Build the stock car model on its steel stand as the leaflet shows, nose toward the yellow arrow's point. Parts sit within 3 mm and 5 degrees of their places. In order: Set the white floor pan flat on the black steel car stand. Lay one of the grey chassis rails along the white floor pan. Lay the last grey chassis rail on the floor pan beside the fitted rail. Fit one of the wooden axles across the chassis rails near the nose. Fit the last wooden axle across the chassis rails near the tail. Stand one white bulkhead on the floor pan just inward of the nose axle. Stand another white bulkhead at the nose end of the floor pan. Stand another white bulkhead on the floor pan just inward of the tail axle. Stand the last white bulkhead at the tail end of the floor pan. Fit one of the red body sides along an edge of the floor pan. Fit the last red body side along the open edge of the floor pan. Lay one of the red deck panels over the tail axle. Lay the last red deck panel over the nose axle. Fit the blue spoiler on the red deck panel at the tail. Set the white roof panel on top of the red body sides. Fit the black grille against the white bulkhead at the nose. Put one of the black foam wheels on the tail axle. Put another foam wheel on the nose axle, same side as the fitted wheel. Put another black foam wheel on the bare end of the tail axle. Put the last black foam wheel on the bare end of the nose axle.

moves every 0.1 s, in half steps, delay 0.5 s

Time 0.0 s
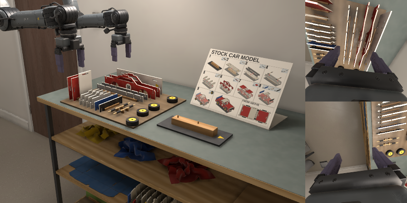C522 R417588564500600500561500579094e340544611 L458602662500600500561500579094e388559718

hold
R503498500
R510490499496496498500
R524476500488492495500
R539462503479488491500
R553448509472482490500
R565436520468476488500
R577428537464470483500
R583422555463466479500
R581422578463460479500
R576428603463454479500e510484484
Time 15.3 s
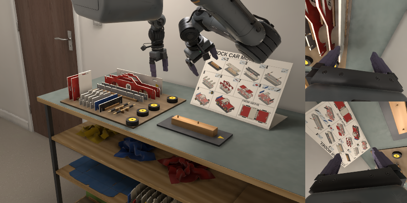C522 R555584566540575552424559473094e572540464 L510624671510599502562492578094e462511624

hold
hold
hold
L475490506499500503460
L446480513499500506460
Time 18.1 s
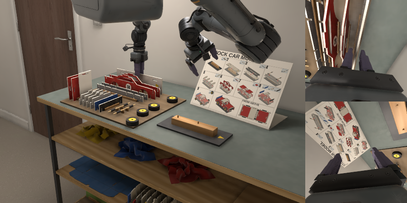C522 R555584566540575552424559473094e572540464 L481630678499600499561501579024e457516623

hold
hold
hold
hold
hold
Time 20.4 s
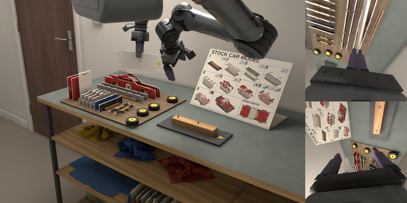C522 R521586557519578560462562432094e570539470 L483598653493598480551520584004e437495626

R466502491497484495500 L512492388472484508500
R482500495 L512492388473486510500
R494500499500498500500 L513492390473486510500
R500500500500498500500 L512492388473484510500e503504501
L511492389475484509500
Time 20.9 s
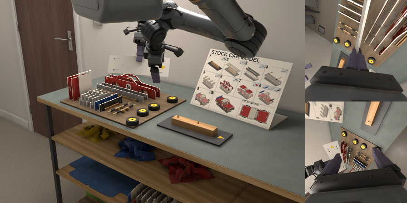C522 R504587552508580559488560421094e566539476 L485596623489589457536544582004e435497626

L512492391475484509500
L513492390472484508500
R502500499 L513492397474486507500
L511496408478488507500
L508514438484492505500
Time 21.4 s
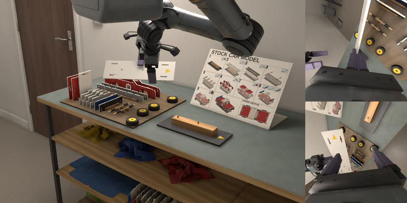C522 R501587552506581559492559420094e565539477 L487593592488575435520565573004e435498625

L505530473492496503500
L503524493
L499508498500498500500
hold
hold
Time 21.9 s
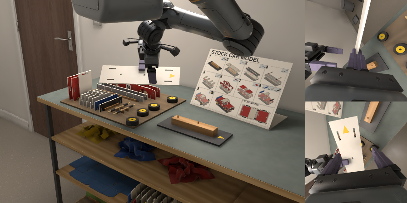C522 R502587551506581559492559420094e565539477 L489593567491560420507580559004e436503625

hold
hold
hold
hold
hold
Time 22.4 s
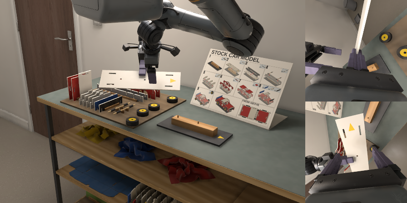C522 R502587551506581559492559420094e565539477 L489596566492559420506581559004e437504625

R499514510
R499528522
R501532528
R500532526
R500532526
R502532525
R502530525
R499524522
R500514512
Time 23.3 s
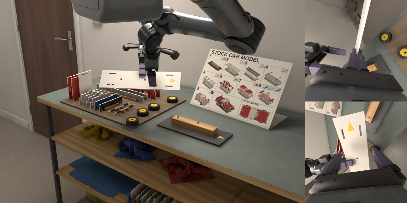C522 R502593556506581558492559420094e566537478 L489596566492559420506581559004e437504625

hold
hold
R500498500500500500460
R500498500500500500460
R500500500500500500460
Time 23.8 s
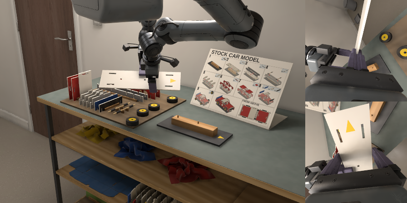C522 R502601563506581559492559420094e566534481 L489596566492559420506581559004e437504625

hold
hold
hold
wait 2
R500500500500500500460
R500500500500500500490
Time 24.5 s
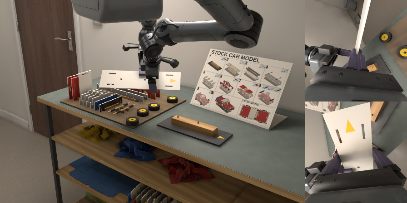C522 R502601563506581559492559420094e566534481 L489596566492559420506581559004e437504625

R500500500500500500490
R500500500500500500490
hold
hold
hold
hold
L500500500500500500520
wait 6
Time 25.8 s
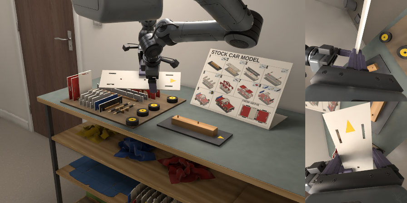C522 R502601563506581559492559420089e566534481 L489596566492559420506581559005e437504625

hold
R497516476 L495500527504504500494
R500534455498500501500 L485502555511508495500
R521542447490508504500 L473518574521512492500
R543544449481516507500e510526456 L461538584527514490500
R559544455475522509500e506530456 L455546590530516491500
R564540462473524510500e502528461 L454546593531518490500
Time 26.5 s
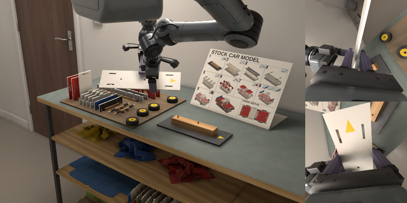C522 R502602561506581559492559420089e567534480 L489596569491560420507580560024e437504625

R564538462473524510500e500522469 L456546592533518489500
R565538461475524509500 L456546592533518489500
R566536463475524509500 L456546592531518490500
R565536464473524510500 L459544592531518490500
R562536463473524510500 L457544593533518489500
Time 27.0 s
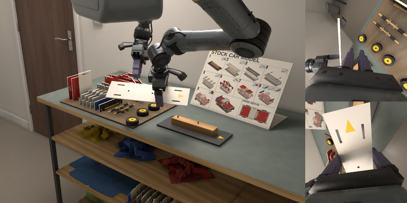C522 R513614547507590543475543413089e569540470 L479605592489578439523562575018e433501625

R562534463473524510500 L457544593532518487500
R560534464475524509500e508490505 L459544592530518488500
R553534469477520508500e513480513 L459542592531518490500
R537538479484512505500e503488512 L461542591533516489500
R516540492494506502500e493502504 L464540585529516489500
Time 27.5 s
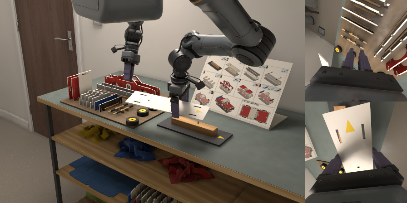C522 R531624537505598517452518414089e570543464 L468618618490594467543534584018e427499623

R502526496 L473544555519512493500
L490544525510504496500
L499528506503500498500
R501500502
L500500500
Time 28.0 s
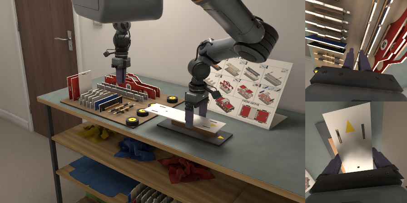C522 R543635529500600500438500421089e571541466 L457630644498600496559505580018e423499622

R500500500
hold
hold
hold
R511500514
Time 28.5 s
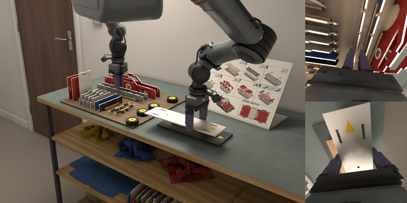C522 R543636529500600500438500421089e570541466 L455636647500600500561500579018e425502622

R525502529
R538506538
R541512535
R536512527
R527510521500500500500
R516510514
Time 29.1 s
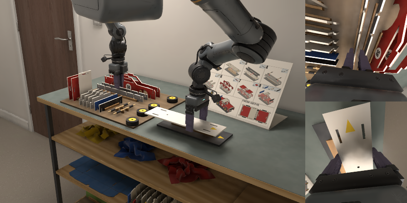C522 R545636531500600500439500421089e570540468 L455636647500600500561500579018e425502622

R507508507
R501508502
R501506502
R501504502
R502504503
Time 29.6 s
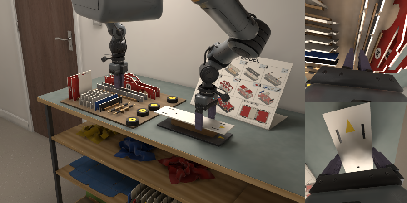C522 R554639539500600500439499421089e568539474 L456636647500600500561500579018e425502622

R505504504
R504506502
R500504500
R499506498
hold
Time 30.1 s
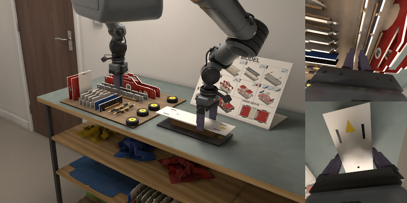C522 R555640540499600500439500421089e567539474 L456636647500600500561500579018e425502622

hold
hold
R500502500
R500506500
R500508500
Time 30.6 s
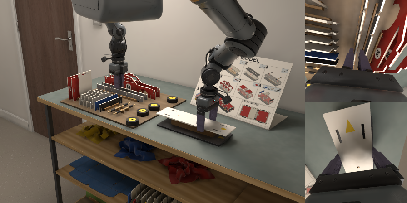C522 R555642540500600500438500421089e566539475 L456636647500600500561500579018e425502622

R500506500500500500510
hold
hold
hold
hold
hold
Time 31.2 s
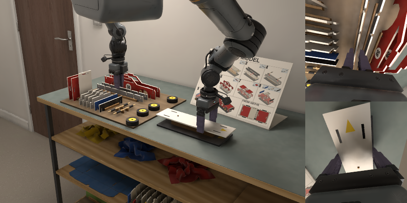C522 R555643540500600500439500421089e566540475 L456636647500600500561500579018e425502622

L500518500e514506503
L500536500e524520504
L500538500502502499500e527522505
L497534499e520524502
L501520502e512516500
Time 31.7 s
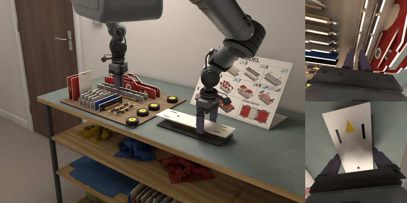C522 R555643540500600500439500421094e566540475 L456636647500600500561500579018e425502622

hold
hold
L498500501500500500482
L500500500
hold
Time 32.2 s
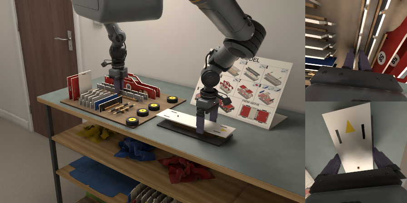C522 R555643540500600500438500421094e566540475 L455644647500600500562499579018e431507623

hold
hold
hold
hold
hold
R499474498503502501460 L500472500
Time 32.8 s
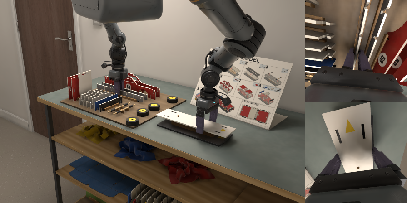C522 R555643540500600500438500421094e566540475 L455645647500600501562499579006e431507623

R498450497506508501460 L504448495
R496454493512516504460 L524450475
R491470486520524506500 L551468449502500499500
R491478482524528508500 L570484432503500498500
R490478485524526508460 L574494427
R491478486524526508460 L576496429502500496500
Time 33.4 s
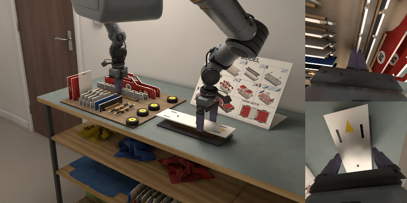C522 R555637540500600502436501423094e569539472 L456639647501600501561499579005e427503623

R490478485524528508460e514508418 L576496429
R492476484526528507465 L573498425503500498500
R493476485526528507500 L579496426503500498500e550522508
R493476485523528507500 L576496426502500499500e559524508
R491476486523526507500 L576496429503500498500e560528505
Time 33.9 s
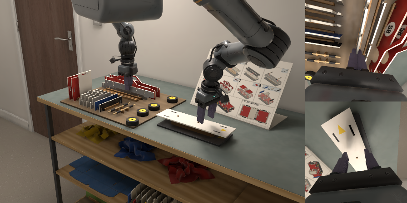C522 R552630536496597524419511442036e576542450 L474634629503600503561496579004e428503623

R493476485524526508500 L574498427503500498500e562532501
R494476483524528508500 L576498426503500498500e569534497
R495476484526528507500 L576496426503500498500e576534492
R492476484526528507500 L574496427503500498500e580536488
R494474483526528507500 L576496426503500498500e584534483
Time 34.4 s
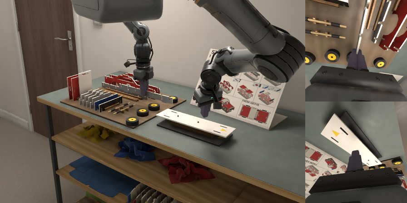C522 R550623532500589546406516470000e576544428 L494633608505600506561492579004e442509625

R497474483525528506500 L576496429503500498500e587534476
R497474483525528506500 L577496428503500498500e588532471
R495474484524528508500 L576496426503500498500e588532463
R497474483524526508500 L576496429503500498500e587528457
R499474484523526507500 L576498429503500498500e585526451
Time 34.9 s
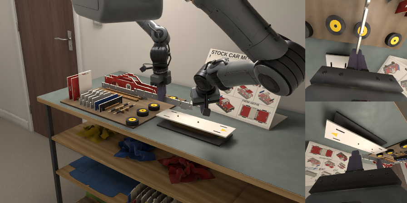C522 R548616527509576565401512499000e570545410 L515632587507599509561488578004e463519621

R499480487519522504500 L576496429503500498500e581524444
R499486491514516503500 L569498433503500498500e572522442
R500492496507508500500 L548512453e549518455
L528524473e526516470
L510518489e510508486
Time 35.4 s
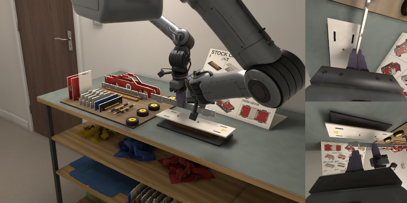C522 R547609522523561576404503527000e561547400 L536631566509599512561485578004e488527610

hold
hold
hold
hold
hold
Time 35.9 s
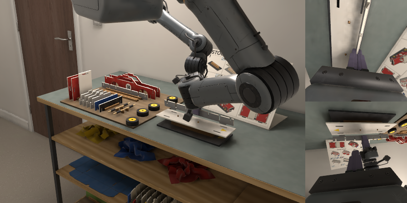C522 R547607521528556578406500534000e558549398 L547634555510599514560483578004e500532598

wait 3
L503506498502500499500
L505512497
L502512496
L502508499
L499504498
L497502495
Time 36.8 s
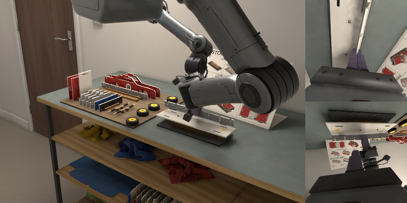C522 R547607521528556578406500534000e558549398 L548634555511598514560482578004e500532598

L497502495
L498502497498500501500
L499500498492500505500
L500500500485500510500
L501502502482500513500
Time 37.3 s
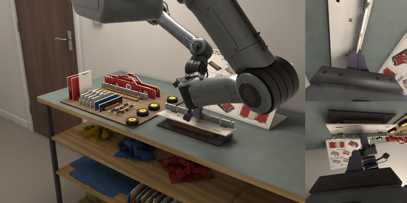C522 R547607521528556578406500534000e558549398 L548636554511598514560482578004e500533597

L502504503482500513500
L502504503
L501502502497500502500
L500502500
hold
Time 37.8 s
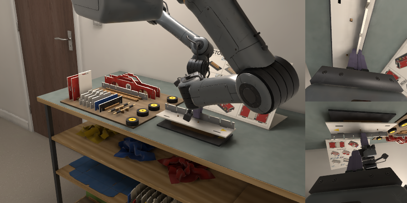C522 R547607521528556578406500534000e558549398 L548636554504600505561494579004e500533598

hold
L500500500500500500514
hold
hold
hold
hold
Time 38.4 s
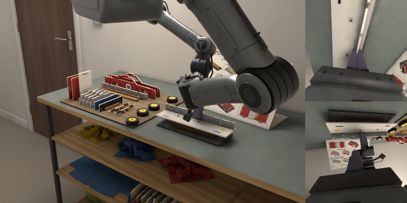C522 R547607521528556578406500534000e558549398 L548637554500600500561500579004e500533598

hold
hold
hold
hold
hold
hold
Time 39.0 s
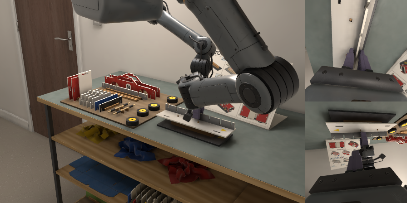C522 R547607521528556578406500534000e558549398 L548637554500600500561500579018e500533598

L500474500
L498448504
L485444521
L465454539
L446476557e447472550
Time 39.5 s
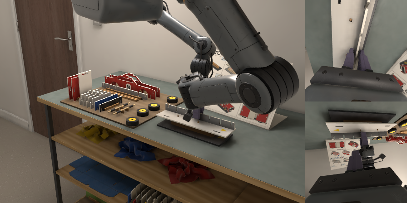C522 R547607521528556578406500534000e558549398 L548637554500600500561500579018e500533598

L437496568e432476553
L431504574500500500500e422478549
L431506574
L432506576
L431506574
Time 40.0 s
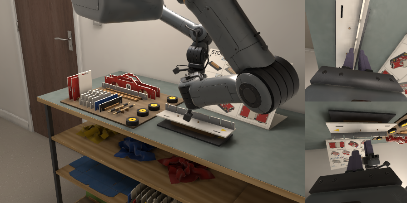C522 R547607521528556578406500534000e558549398 L541625562500600500561500579018e492526608

L431504574
L432504576
L432506576
L431506574
L431504574e434466508
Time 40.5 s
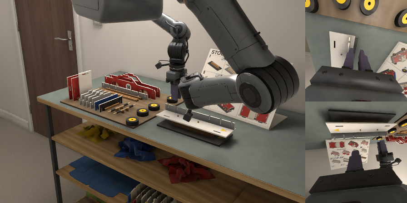C522 R547607521528556578406500534000e558549398 L522626583500600500561500579018e469520620

L432504576e439466505
L433504578e442470501
L431506574
L432504576
L432504576
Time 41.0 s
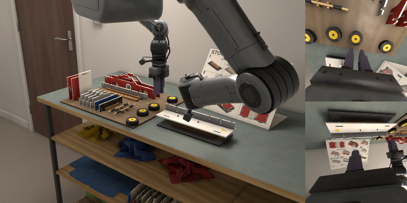C522 R547607521528556578406500534000e558549398 L503628605500600500561500579018e448512624

L432504576
L431506574
L431504574
L432504576
L435506574
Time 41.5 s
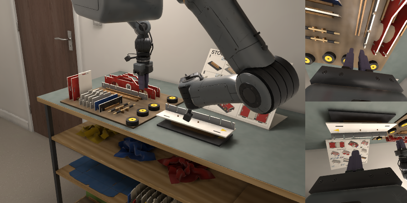C522 R547607521528556578406500534000e558549398 L485629627500600500561500579018e434505624

L440508566
L458522543
L484534520
L498526504
hold
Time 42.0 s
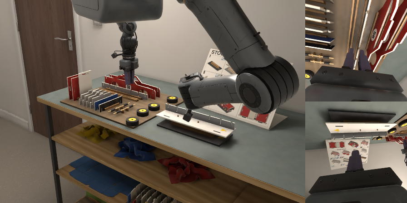C522 R547607521528556578406500534000e558549398 L466631648500600500561500579018e427502623

hold
hold
hold
L498518501
L498536501
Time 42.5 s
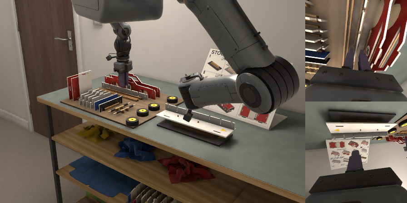C522 R547607521528556578406500534000e558549398 L461636654500600500561500579018e430505623

L499542498e527524502
L498534501
R500500500 L501518502
L499506498501500502500
hold
L501500502500500500482
